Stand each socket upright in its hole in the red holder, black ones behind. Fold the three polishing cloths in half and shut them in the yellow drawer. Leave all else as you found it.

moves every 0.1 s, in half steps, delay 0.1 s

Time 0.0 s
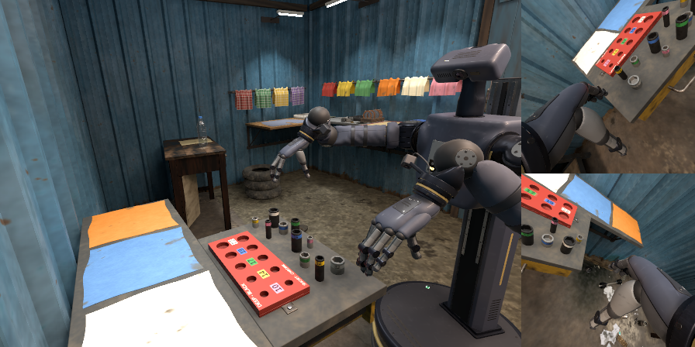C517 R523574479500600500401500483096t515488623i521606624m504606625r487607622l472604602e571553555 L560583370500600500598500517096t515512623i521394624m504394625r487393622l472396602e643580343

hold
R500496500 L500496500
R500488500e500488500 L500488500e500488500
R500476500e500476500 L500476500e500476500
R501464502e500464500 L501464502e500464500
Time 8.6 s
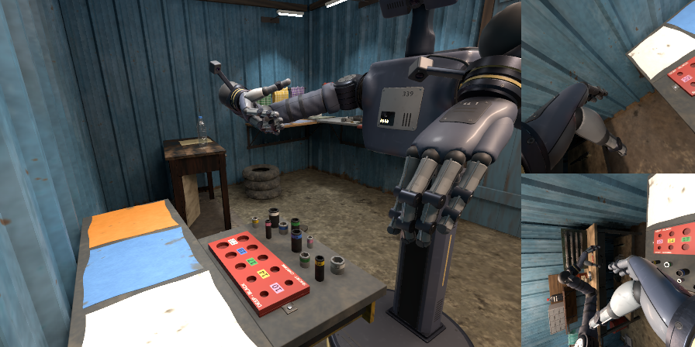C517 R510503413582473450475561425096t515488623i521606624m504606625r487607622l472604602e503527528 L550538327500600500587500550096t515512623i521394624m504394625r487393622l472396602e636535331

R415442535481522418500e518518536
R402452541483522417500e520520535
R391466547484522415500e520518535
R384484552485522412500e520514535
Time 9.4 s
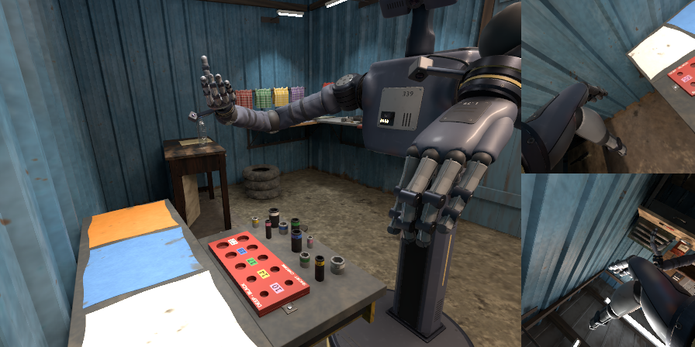C517 R464488432482413453519543412096t515488623i521606624m504606625r487607622l472604602e511533543 L550538327500600500587500550096t515512623i521394624m504394625r487393622l472396602e636535331

R402566565490516415500e522504533
R416576564491514417500e521502531
R430584562492512418500e521500531
R444588559490512421500e520498529
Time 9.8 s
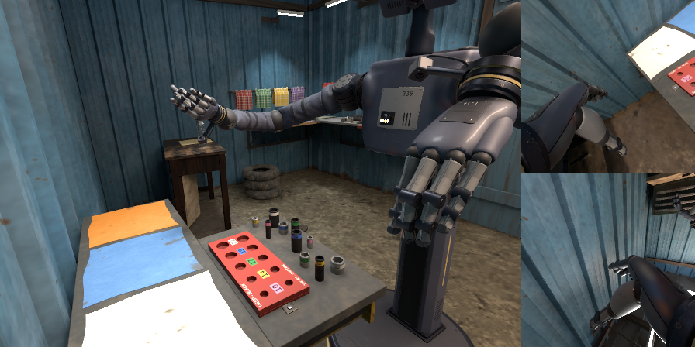C517 R441502446429440464529522407096t515488623i521606624m504606625r487607622l472604602e515533550 L550538327500600500587500550096t515512623i521394624m504394625r487393622l472396602e636535331

R460590556491510423500e520498527
R475590551491506423500e520496527
R484582552492506427500e520492527
R489572561498508431500e520486527
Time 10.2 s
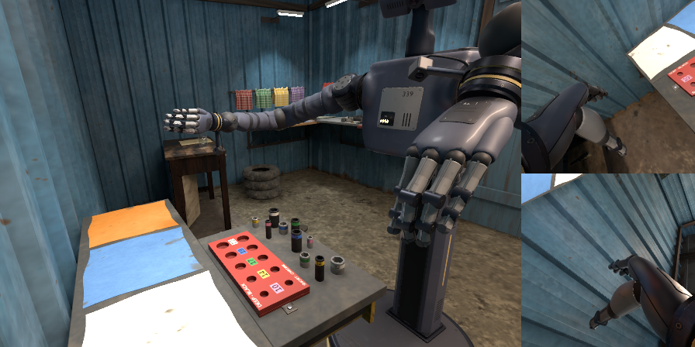C517 R431523458405487472529499404096t515488623i521606624m504606625r487607622l472604602e519532556 L550538327500600500587500550096t515512623i521394624m504394625r487393622l472396602e636536331

R499566566504506431500e521480531
R510562562504502431500e517480526
R518568553500502430500e511490515
R523572543497504429500e506500506
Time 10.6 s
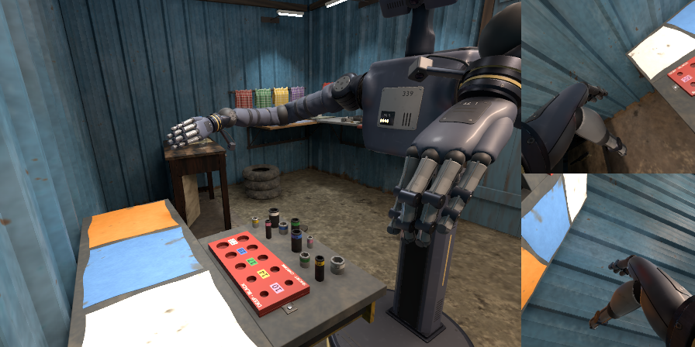C517 R431540471410535476521486403096t515488623i521606624m504606625r487607622l472604602e523528562 L550538327500600500587500550096t515512623i521394624m504394625r487393622l472396602e636535331

R527568537496504432500e505506503
R534558533495502436500e505508503
R539546529495502441500e505506503
R542534526494500445500e505504503
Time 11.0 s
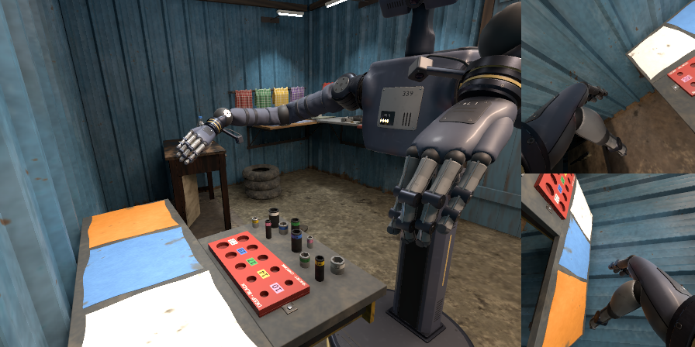C517 R438555479437574476509476403096t515488623i521606624m504606625r487607622l472604602e525529563 L550538327500600500587500550096t515512623i521394624m504394625r487393622l472396602e636535331

R541524522494500449500e505504503
R541520520494498456500e503504501
R536514519494498462500e503504501
R533508516495498466500e503504501
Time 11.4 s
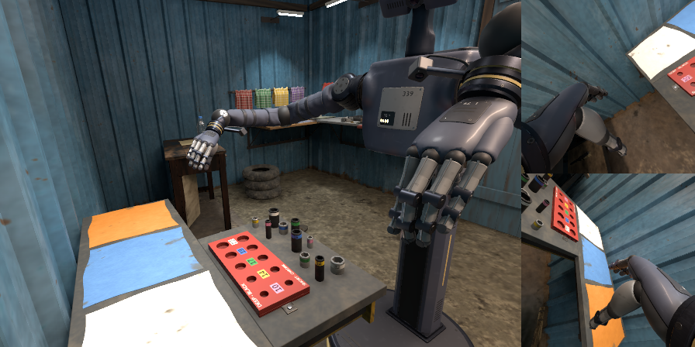C517 R448562484468590471499469405096t515488623i521606624m504606625r487607622l472604602e526530564 L550538327500600500587500550096t515512623i521394624m504394625r487393622l472396602e636535331

R530504513496498470500e502504499
R525500511496498476500e502504499
R520500510496498480500
R517500507497498484500
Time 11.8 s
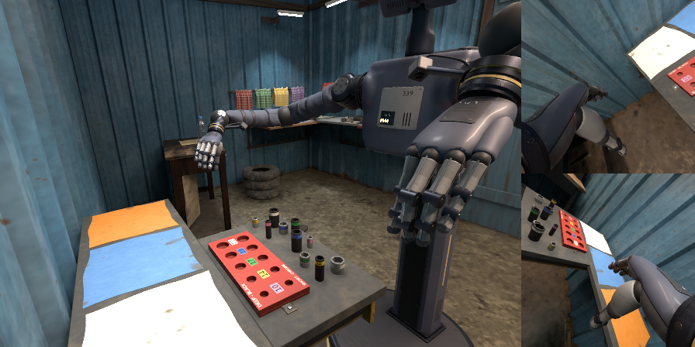C517 R455563487489594468494467406096t515488623i521606624m504606625r487607622l472604602e527531564 L550538327500600500587500550096t515512623i521394624m504394625r487393622l472396602e636535331

R510500505499498490500
R505500503
hold
hold
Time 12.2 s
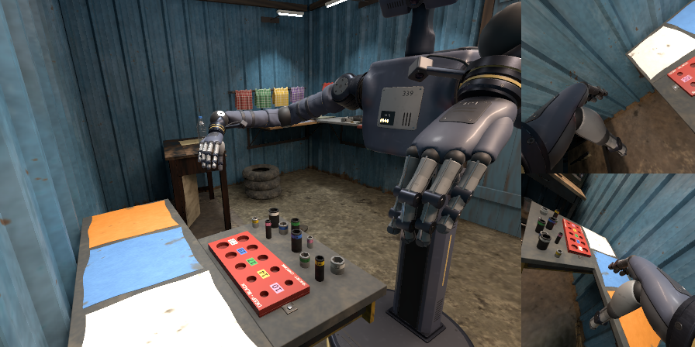C517 R458563488497594466492466406096t515488623i521606624m504606625r487607622l472604602e527531564 L550538327500600500587500550096t515512623i521394624m504394625r487393622l472396602e636535331

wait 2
Li501500500r500513502l500503502
Li502500500m501500500r500546492l502524507
Lm502500500r502561468l506556494
Li502500500r503550450l507561465
Lr502522454l505538452
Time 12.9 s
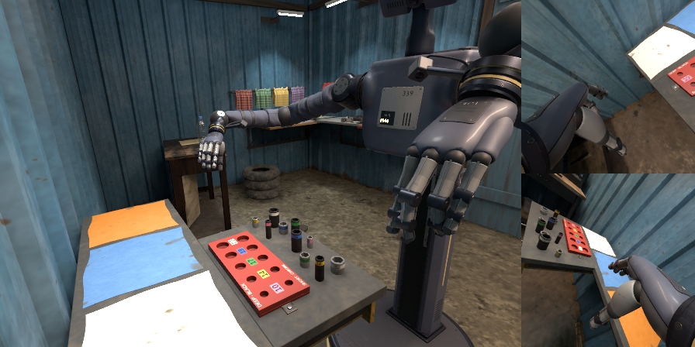C517 R458563488497594466492466406096t515488623i521606624m504606625r487607622l472604602e527531564 L550538327500600500587500550096t515512623i523395624m505394625r487438613l474423609e636535331

Lr501505475l501510466
Lr500500491l500499486
Lt500499501i500503501m500502500r500500497l500500495
L497504505t500490501i500513501m500510500l501500497
